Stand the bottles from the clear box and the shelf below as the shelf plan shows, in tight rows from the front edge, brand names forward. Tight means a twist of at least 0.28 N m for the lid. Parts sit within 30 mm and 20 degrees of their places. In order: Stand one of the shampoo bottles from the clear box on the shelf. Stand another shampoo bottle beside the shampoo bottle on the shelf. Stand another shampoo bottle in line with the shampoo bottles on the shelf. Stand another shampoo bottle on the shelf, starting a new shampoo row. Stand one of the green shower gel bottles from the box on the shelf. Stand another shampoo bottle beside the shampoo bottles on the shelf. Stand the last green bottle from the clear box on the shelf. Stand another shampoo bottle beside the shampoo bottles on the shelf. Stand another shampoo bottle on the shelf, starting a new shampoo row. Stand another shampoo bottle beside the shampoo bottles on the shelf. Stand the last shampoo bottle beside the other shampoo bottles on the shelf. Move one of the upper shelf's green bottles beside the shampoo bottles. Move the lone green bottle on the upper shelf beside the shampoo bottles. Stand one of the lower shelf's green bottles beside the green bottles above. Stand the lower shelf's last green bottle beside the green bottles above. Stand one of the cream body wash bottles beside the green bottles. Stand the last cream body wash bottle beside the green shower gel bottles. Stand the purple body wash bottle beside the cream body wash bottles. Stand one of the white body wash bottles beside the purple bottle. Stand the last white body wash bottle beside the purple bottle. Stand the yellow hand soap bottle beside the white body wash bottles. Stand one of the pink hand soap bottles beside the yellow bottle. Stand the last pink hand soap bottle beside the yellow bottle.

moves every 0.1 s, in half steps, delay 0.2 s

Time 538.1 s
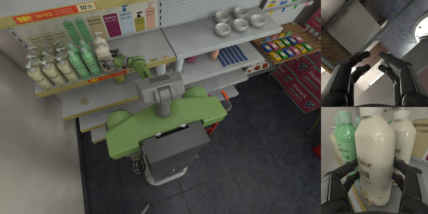C562 R412685438408518535535499594064t518457646i518537646m482542646r482457646e509731382 L458855279520519404565571528020t518518646i518482647m482482647r482518647e458775306

Rt500499500i500501500m500501500r500499500
Rt500498500r500499500
Rt500498500i500501499m500501499r500498500
Rt500495500i500506499m500504499r500495500
Rt500495500i500511500m500506500r500494500
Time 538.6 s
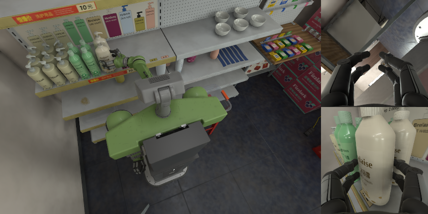C562 R412685438408518535535499594070t518454646i518541647m482545647r482454646e509731382 L458855279520519404565571528020t518518646i518482647m482482647r482518647e458775306

Rt500497500i500509500m500505500r500497500
Ri500505500m500502500
R505500497i500501500
R519498493
R536496486
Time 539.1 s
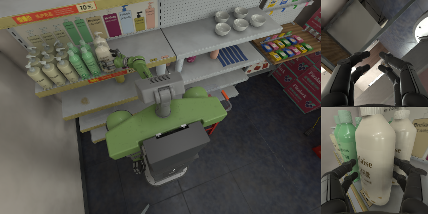C562 R412686438408518535535499594084t518450646i518550646m482550646r482449647e510731382 L458855279520519404565571528020t518518646i518482647m482482647r482518647e458775306

R553492479
R566490474
R585490470
R603486471500502500500
R616478492501508498500
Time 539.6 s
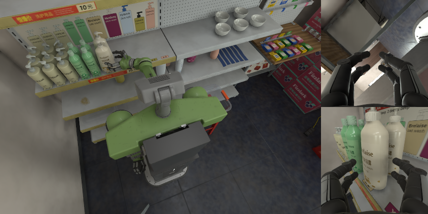C562 R426685433408517535535499594084t518450646i518550646m482550646r482449647e518735378 L458855279520519404565571528020t518518646i518482647m482482647r482518647e458775306

R621470514501514498500
R625470530501520496500
R627478535502522494500
R629486536500520492500
R632494534501520490500
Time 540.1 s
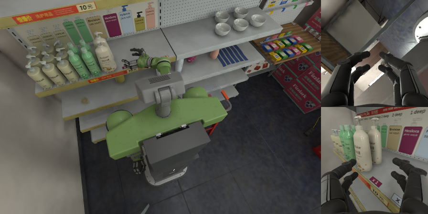C562 R458679436414519547547497588084t518450646i518550646m482550646r482449647e531735376 L458855279520519404565571528020t518518646i518482647m482482647r482518647e458775306

R632502532502520488500
R631508530502518486500
R630518527500516485500
R630524525498514485500
R628530525496514484500
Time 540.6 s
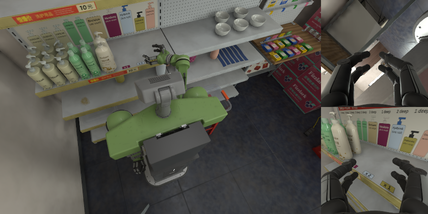C562 R492680445424526560560491580084t518450646i518550646m482550646r482449647e543734377 L458855279520519404565571528020t518518646i518482647m482482647r482518647e458775306

R629534523495512484500
R628540519493510488500
R629542517494510492500
R627544514493512496500
R626546512492512498500
